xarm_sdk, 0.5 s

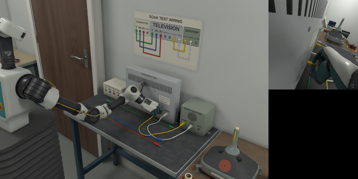R 633 -521 835, 39 -24 -89, -11 -97 22, 0, tips 17 36 106, 18 56 110, 7 45 62, -10 43 55, -22 42 50. Base. Camera -628 -1156 1703, 75 49 -44, 54 -84 0
arm.set_servo_cartesian([632.6, -520.9, 834.7, 166.2, -23.7, -0.9])
arm.set_gripper_position(0)
arm.move_thumb(17.0, 35.5, 106.0)
arm.move_index(18.4, 55.7, 109.6)
arm.move_middle(6.9, 45.5, 62.2)
arm.move_ring(-10.3, 42.8, 55.4)
arm.move_little(-22.2, 42.4, 50.4)
base.move(0.0, 0.0, 0.0)

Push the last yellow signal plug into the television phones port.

arm.set_servo_cartesian([644.9, -519.4, 839.3, 150.8, -24.1, 3.1])
arm.move_thumb(20.6, 57.6, 91.0)
arm.move_index(24.4, 31.6, 87.6)
arm.move_ring(-10.5, 42.8, 55.2)
arm.move_little(-21.8, 42.4, 50.4)
base.move(-0.2, 0.0, 0.0)
